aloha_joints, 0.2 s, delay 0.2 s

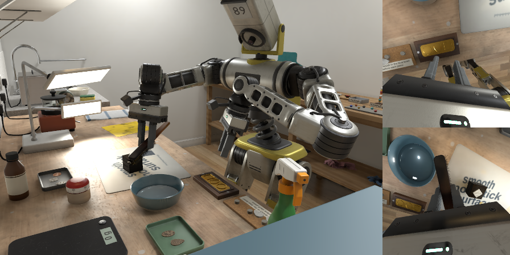R joints 80 14 -68 81 -110 101 36, 515 -34 1014, 14 4 -99, 42 -91 3, 24. L joints 66 43 -65 140 -110 99 55, 321 104 988, 24 -16 -96, -56 -83 0, 37. Torso joints 432. Base. Camera 944 734 1324, -59 -75 -29, -79 62 0
[1.153, 0.754, -1.142, 2.447, -1.918, 1.724, 0.961, 0.33, 1.391, 0.249, -1.188, 1.407, -1.921, 1.769, 0.622, 0.22, 0.432, 0.000, 0.000, 0.000]

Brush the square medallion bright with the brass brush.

[1.153, 0.753, -1.142, 2.447, -1.919, 1.725, 0.962, 0.33, 1.291, 0.588, -1.137, 1.752, -1.971, 1.706, 0.761, 0.00, 0.432, 0.000, 0.000, 0.000]
